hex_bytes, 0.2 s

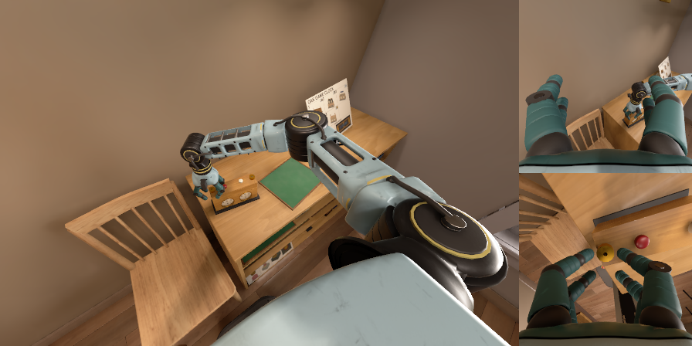R -181 543 380, 0 100 1, 99 0 14, 30, tips 18 -23 131, 19 23 131, -19 22 131, -19 -22 131. L -375 113 132, 7 14 99, 100 1 -7, 112, tips 19 66 131, 19 -66 131, -19 -66 131, -19 66 131. Base. Head -33 48. Camera 674, 0 75 66, 100 0 0

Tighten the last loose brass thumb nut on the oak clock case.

80C84C7FB7EB7FA44CBBD800800800800800800800800800800800800800800800800800800000800800800800800800800800800800800800800800800800800
